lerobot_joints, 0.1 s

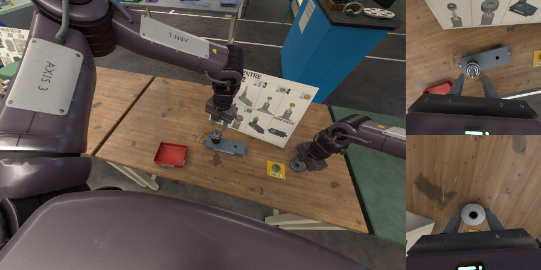R joints 101 54 -131 94 -58 4 -161, 476 -339 868, 0 0 -100, -94 -34 0, 56. L joints 117 14 -123 94 -62 24 150, 492 49 1011, 0 0 -100, -34 -94 0, 42. Torso joints 777. Base. Camera 126 17 1476, 54 15 -83, 26 -96 0
{"right_j1.pos": 101.4, "right_j2.pos": 54.0, "right_j3.pos": -130.7, "right_j4.pos": 93.7, "right_j5.pos": -58.3, "right_j6.pos": 4.5, "right_j7.pos": -161.5, "right_grip.pos": 51, "left_j1.pos": 117.2, "left_j2.pos": 13.6, "left_j3.pos": -122.7, "left_j4.pos": 94.5, "left_j5.pos": -62.1, "left_j6.pos": 24.4, "left_j7.pos": 149.5, "left_grip.pos": 38, "t1.pos": 777.0, "forward.pos": 0.0, "left.pos": 0.0, "turn_left.pos": 0.0}

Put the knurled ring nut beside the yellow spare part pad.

{"right_j1.pos": 100.8, "right_j2.pos": 53.7, "right_j3.pos": -130.8, "right_j4.pos": 93.2, "right_j5.pos": -57.6, "right_j6.pos": 4.4, "right_j7.pos": -161.7, "right_grip.pos": 42, "left_j1.pos": 117.3, "left_j2.pos": 13.5, "left_j3.pos": -122.7, "left_j4.pos": 94.4, "left_j5.pos": -62.2, "left_j6.pos": 24.5, "left_j7.pos": 149.5, "left_grip.pos": 38, "t1.pos": 776.9, "forward.pos": 0.1, "left.pos": 0.0, "turn_left.pos": 0.0}
